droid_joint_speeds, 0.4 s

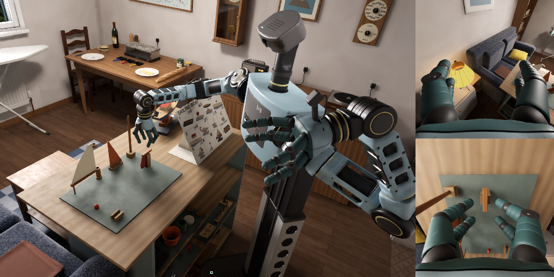R joints 38 55 -41 94 -117 96 70, 473 -348 156, -3 -3 -100, -71 71 0, 35, tips 19 -26 131, 19 26 131, -19 26 131, -19 -26 131. L joints 116 127 -51 134 -65 72 -79, 307 409 617, 94 -10 -33, -9 -100 2, 112, tips 19 66 131, 19 -66 131, -19 -66 131, -19 66 131. Torso joints 900. Base. Camera 542 818 924, -26 -80 -54, -96 25 8

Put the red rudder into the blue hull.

[0.01, -0.01, -0.01, -0.01, -0.01, 0.00, 0.00, 0.68, 0.000, 0.000, 0.000, 0.000, 0.000, 0.000, 0.000, 0.000, 0.000, 0.000, 0.000, 0.000, 0.00, 0.00, -0.01, 0.00, 0.00, 0.00, 0.00, 0.00, 0.000, 0.000, 0.000, 0.000, 0.000, 0.000, 0.000, 0.000, 0.000, 0.000, 0.000, 0.000, 0.000, 0.000, 0.000, 0.000]
